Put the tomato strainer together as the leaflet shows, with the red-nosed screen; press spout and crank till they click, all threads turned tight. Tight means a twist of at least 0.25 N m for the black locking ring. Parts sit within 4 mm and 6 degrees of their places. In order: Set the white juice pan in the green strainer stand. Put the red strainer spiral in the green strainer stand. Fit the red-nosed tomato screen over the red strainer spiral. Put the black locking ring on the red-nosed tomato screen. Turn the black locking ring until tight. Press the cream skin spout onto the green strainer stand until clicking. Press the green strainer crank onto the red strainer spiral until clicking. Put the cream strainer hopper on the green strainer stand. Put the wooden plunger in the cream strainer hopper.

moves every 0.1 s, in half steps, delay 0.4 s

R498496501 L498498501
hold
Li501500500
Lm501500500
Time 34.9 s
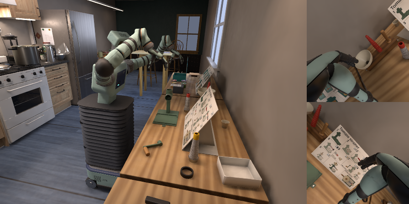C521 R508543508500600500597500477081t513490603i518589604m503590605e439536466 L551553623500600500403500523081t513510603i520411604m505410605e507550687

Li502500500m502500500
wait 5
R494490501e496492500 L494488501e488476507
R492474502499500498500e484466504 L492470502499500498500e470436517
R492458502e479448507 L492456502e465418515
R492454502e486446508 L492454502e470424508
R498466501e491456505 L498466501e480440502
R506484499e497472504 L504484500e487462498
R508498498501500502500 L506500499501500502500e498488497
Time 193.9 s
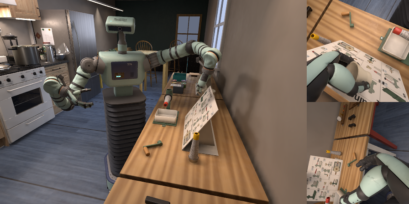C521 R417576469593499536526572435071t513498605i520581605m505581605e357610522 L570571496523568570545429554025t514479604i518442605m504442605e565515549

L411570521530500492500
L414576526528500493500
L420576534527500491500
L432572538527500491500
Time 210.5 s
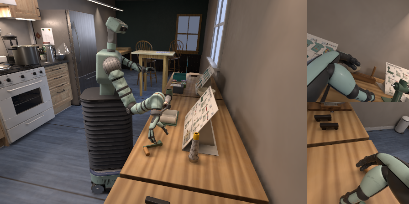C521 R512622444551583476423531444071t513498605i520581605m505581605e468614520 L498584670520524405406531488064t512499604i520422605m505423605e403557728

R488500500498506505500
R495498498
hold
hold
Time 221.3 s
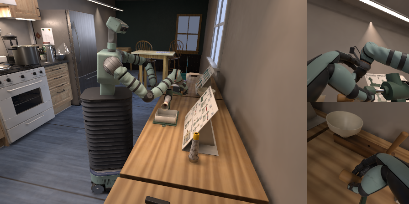C521 R564610592487587548594526479017t512524604i519554605m504554605e492598536 L529601602525517405447585500064t512499604i520422605m505423605e485565692

hold
L497496499
hold
hold
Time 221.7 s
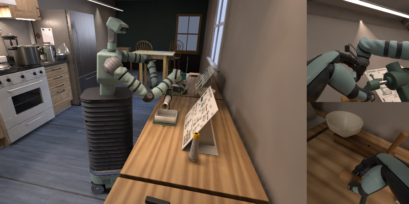C521 R564610592487587548594526480017t512524604i519554605m504554605e492598536 L532602601531526408455589510064t512499604i520422605m505423605e490557685

hold
hold
L497496499
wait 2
R500496496
R500496491
R500494488500502500500
R499494487
R498496488
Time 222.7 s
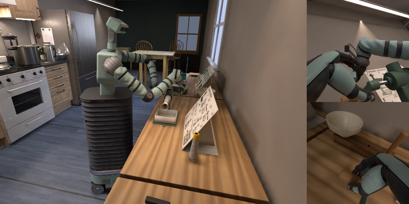C521 R564610592487587548594526480017t512524604i519554605m504554605e492598536 L532602601531526408455589510064t512499604i520422605m505423605e490557685

R495496487
R494496485
R495498482
R494498481
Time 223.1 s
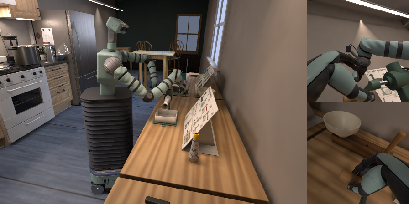C521 R565610590487587548594526479017t512524604i519554605m504554605e492598535 L532602601531526408455589510064t512499604i520422605m505423605e490557685

R494496481
R495496482
R495496487 L497498499
R496496493
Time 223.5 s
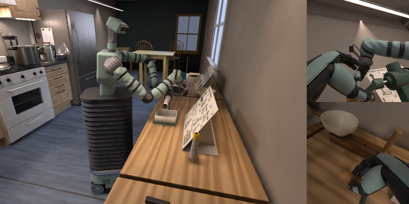C521 R564610587487587548594526479017t512524604i519554605m504554605e491599533 L532602601531526408455589510064t512499604i520422605m505423605e490557685

Rt503529487
R497496499
hold
L497496499
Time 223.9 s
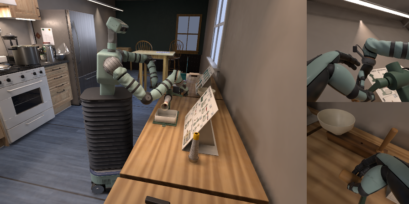C521 R563610583487587548594526479017t513524604i519554605m504554605e490600530 L532602601531526408455589510064t512499604i520422605m505423605e490557685

hold
hold
R497496502
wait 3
L501500486
L504504470501500497500
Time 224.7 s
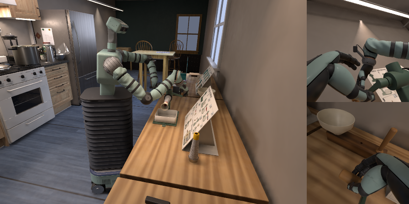C521 R563610583487587548594526479017t512524604i519554605m504554605e490600530 L532602601531526408455589510064t512499604i520422605m505423605e490557685

L506506458
L507508452501500497500
L507508452
L508506457499498498500e509518458
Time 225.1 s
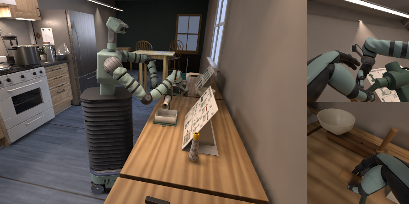C521 R563610583487587548594526479017t512524604i519554605m504554605e490600530 L533602599531526408455589510064t512499604i520422605m505423605e491557684

L507504464
L507504471
L504504479
L503502485
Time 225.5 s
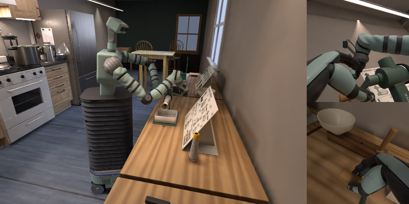C521 R563610583487587548594526479017t512524604i519554605m504554605e490600530 L535605589531526408457590511064t512499604i520422605m505423605e492562676

L500498491
hold
hold
L498498501
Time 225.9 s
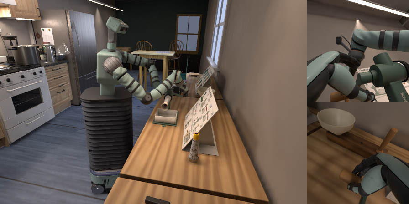C521 R563610583487587548594526479017t512524604i519554605m504554605e490600530 L537606582532525408457590510064t512499604i520422605m505423605e494565670

hold
Lt500498500i500502500m500502500
Rt502529487i499486495 Lt500492500i500507500m500508500
Lt500488500i500511500m500512500
Lt500488500i500511500m500512500
Lt500489500i500511500m500512500
Lt500490500i500512500m500512500
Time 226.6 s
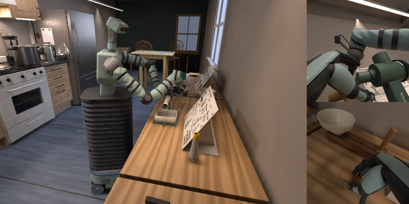C521 R563610583487587548594526479017t512524604i519554605m504554605e490600530 L537607581532525409457590510064t512499604i520423605m505423605e494565669

Lt500490500i500512500m500513500
Lt500490500i500512500m500506500
Rt502528488i498487496m500487495 Lt500491500i500506500m500503500
Lt501497499i500503499m500504498
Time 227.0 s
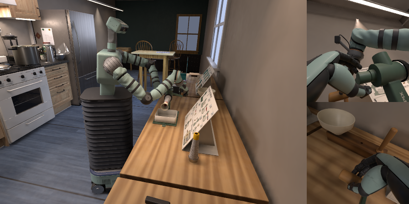C521 R563610583487587548594526479017t512524604i520554605m504554605e490600530 L537607581532525409457590510041t512488605i520434605m505435606e494565669

Lt502484494i498509496m499511495
Rt502526488m500487494 Lt503476490i498514495m499515493
Rt502525490i499488496m500488495 Lt503475490i498514495
Rt502524490i499489496
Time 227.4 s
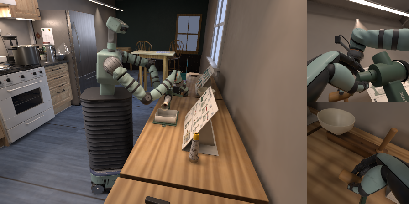C521 R563610583487587548594526479017t512524604i520554605m504554605e490600530 L537607581532525409457590510020t512478605i520446606m505446606e494565669

Rm500489495 Lt502478492i498512496
Rt501523491
Lt502478491
Rt501520493i499491497m499491496 Lt502475489i497513495m500515493
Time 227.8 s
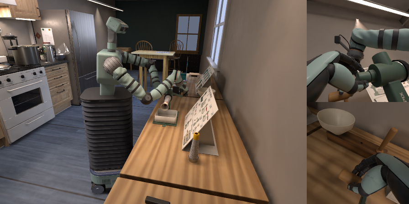C521 R563610583487587548594526478017t512524604i520554605m505554605e490600530 L537607581532525409457590510016t513475604i521448605m505447605e494565669

Rt500508498i499497499m499496499 Lt502476490
Rt500499500i500501500m500501500 Lt502478492i497512496m500514494
Rt500499500i500501500m500501500 Lt502477490i497513495
Rt500499500i500502500m500502500 Lt502473488i497514494m498516492
Rt500499500i500502500m500502500 Lt503470486i497516493m498518491
Rt500495500i500505500m500505500 Lt502469485i498517493
Rt500493500i500507500m500507500
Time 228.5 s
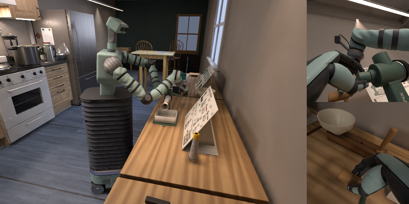C521 R563610583487587548594526479020t512523604i520554605m505555606e490600530 L537607581532525409457590510016t513475604i520448605m506447605e494565669

hold
Rt500497500
hold
hold
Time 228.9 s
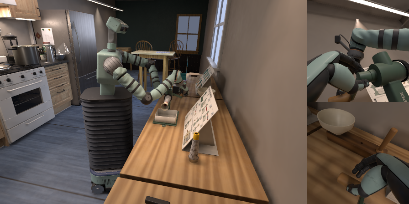C521 R563610583487587548594526479027t512519604i520558605m506559606e490600530 L537607581532525409457590510016t515476604i521448605m509447605e494565669

hold
R500480496 L498496501503502510500
R500460488 L498494501506502522500
R501438469499498498500 L498494501508500535500e509454504
R504420450498496497500 L498492501512500546500
R502432426494484490500 L500492500512500550500
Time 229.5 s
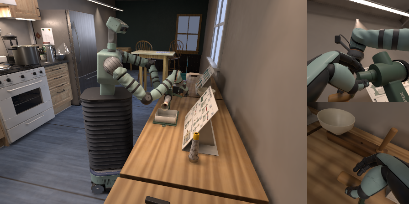C521 R563610583487587548594526479036t512515604i520563605m506564606e490600530 L537607581532525409457590510015t515475604i522448605m509447605e494565669

R496456408491468480500 L500492500512500550500
R488480406490462474500 L500492500513500552500e507428487
R484500410489462472500 L502492499513500552500e504428482
R479510418489462472500 L502492499513500552500e500438484
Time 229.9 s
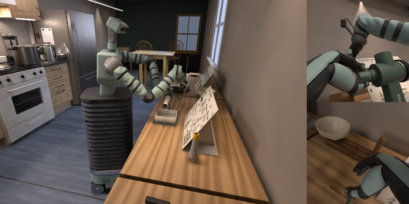C521 R564598576488587547595525480036t512515604i520563605m506564606e494595527 L537607581523538410435575515015t515475604i522448605m509447605e495556670

R475516420489464472500 L501494502513500552500e499452489
R473522423490466471500 L501494502512500550500i496514494m495518490
R470524427491466473500e442530471 L502494499512502550500
R468522431493468472500 L500494500509502541500
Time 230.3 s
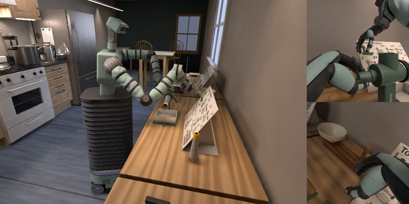C521 R563593555493592538600505505036t512515604i520563605m506564606e488596512 L538606581505552415411541520015t515476604i522448605m509447605e497541668

R466524432493470472500 L499496503508500530500
R463526431494470473500 L499496503506500515500
R462526432497468474500e451518486 L497494504502500503500
R460530429499468473500e456516491
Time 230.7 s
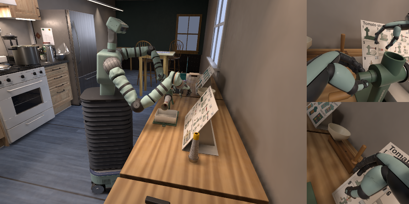C521 R558598537505595531594485532036t512515604i520563605m506564606e476602503 L538606581482557420403501523015t513476604i522449605m508447605e496533668

R457530428498466471500e459510489
R452532424499464470500e465504483 Lt503470486i496512495m496517491
R445534419501460469500e471496477 Lt502477491i497509497m496514494
R440536414504458470500e480484468 L496498500
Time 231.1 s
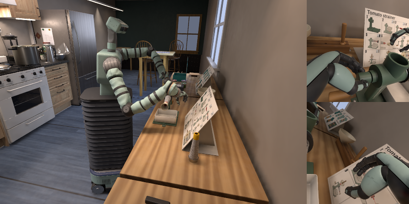C521 R550604521519593531578467553036t512515604i520563605m506564606e462607498 L538606581474557422404486522015t513476604i521449605m508447605e496536671

R437536416504456470500e492472461 Lm500513494
R436534423502454471500e500464456 Lm501513494
R441530437501456474500
R456520463501466481500
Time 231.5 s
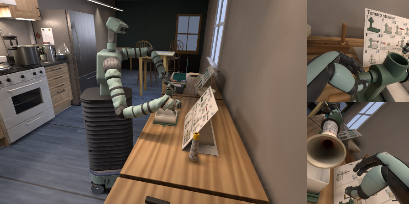C521 R540612504531587538551451571036t512515604i520563605m506564606e453609494 L538606581474557422404486522015t513476604i520448605m504447605e496536671

R474510490500478488500
R488504502 L497496502
R496500505
R497498504498498501500
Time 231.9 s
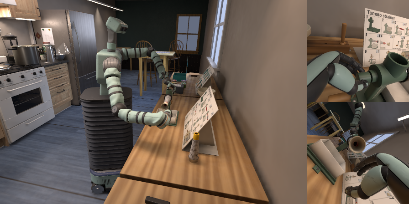C521 R527620487535578552513441580036t512515604i520563605m506564606e452602485 L538606581474557422404486522016t513476604i520448605m505447606e496536672

hold
hold
hold
R497496504
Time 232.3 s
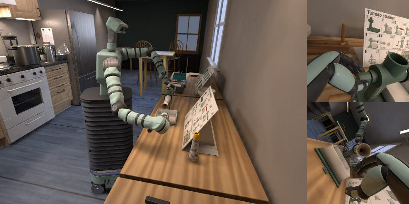C521 R523622486534576556502440580036t512515604i520563605m506564606e452600483 L538606581474557422404486522016t513476604i520448605m505447606e496536672

R498496505 L495496503
Lt501478491
R497496504
hold
hold
